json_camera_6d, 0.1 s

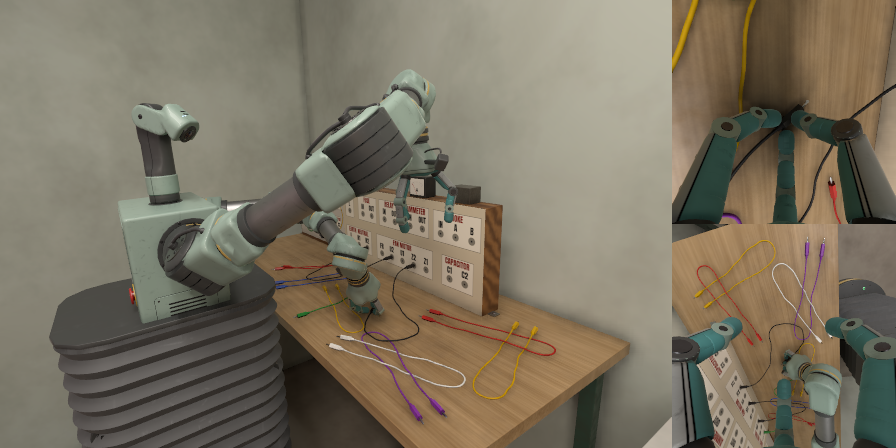R 168 -11 753, 13 97 22, -97 8 21, 95, tips 0 -56 146, 48 28 147, -47 28 147. L 102 243 1066, 28 68 67, 32 -73 61, 15, tips 0 17 147, 14 -4 145, -13 -4 145. Base. Camera 1330, -6 -97 -24
{"right": {"position": [0.168, -0.011, 0.753], "rotation": [-0.185, 0.244, -0.952, -0.975, 0.078, 0.209], "gripper": 0.095, "thumb": [0.000, -0.056, 0.146], "index": [0.048, 0.028, 0.147], "middle": [-0.047, 0.028, 0.147]}, "left": {"position": [0.102, 0.243, 1.066], "rotation": [-0.905, -0.043, 0.424, 0.318, -0.728, 0.607], "gripper": 0.015, "thumb": [0.000, 0.017, 0.147], "index": [0.014, -0.004, 0.145], "middle": [-0.013, -0.004, 0.145]}, "base": [0.000, 0.000, 0.000]}

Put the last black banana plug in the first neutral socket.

{"right": {"position": [0.169, -0.011, 0.754], "rotation": [-0.185, 0.244, -0.952, -0.975, 0.078, 0.209], "gripper": 0.095, "thumb": [0.000, -0.056, 0.147], "index": [0.048, 0.028, 0.147], "middle": [-0.048, 0.028, 0.147]}, "left": {"position": [0.102, 0.248, 1.069], "rotation": [-0.905, -0.047, 0.423, 0.321, -0.727, 0.607], "gripper": 0.014, "thumb": [0.000, 0.018, 0.147], "index": [0.005, -0.005, 0.141], "middle": [-0.005, -0.004, 0.141]}, "base": [0.000, 0.000, 0.000]}
